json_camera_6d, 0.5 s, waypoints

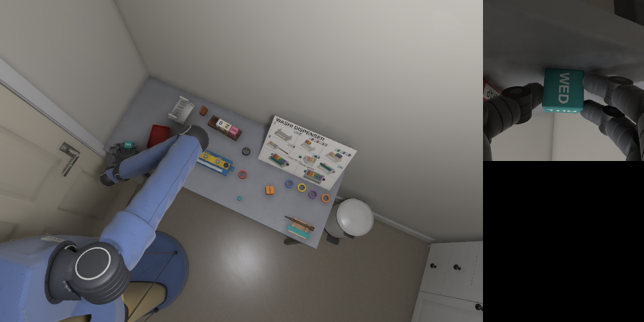R -612 -69 1636, 3 -57 82, -100 -7 -1, 35, tips 0 -30 176, 15 28 178, -15 28 178. Base. Camera 1593, 3 -29 -96
{"arm": {"position": [-0.612, -0.069, 1.636], "rotation": [-0.067, 0.822, 0.566, -0.997, -0.073, -0.012], "gripper": 0.035, "thumb": [0.000, -0.030, 0.176], "index": [0.015, 0.028, 0.178], "middle": [-0.015, 0.028, 0.178]}, "base": [0.000, 0.000, 0.000]}

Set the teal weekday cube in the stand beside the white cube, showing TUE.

{"arm": {"position": [-0.612, -0.076, 1.616], "rotation": [-0.067, 0.821, 0.566, -0.997, -0.073, -0.012], "gripper": 0.020, "thumb": [0.000, -0.011, 0.170], "index": [0.015, 0.015, 0.174], "middle": [-0.015, 0.015, 0.174]}, "base": [0.000, 0.000, 0.000]}
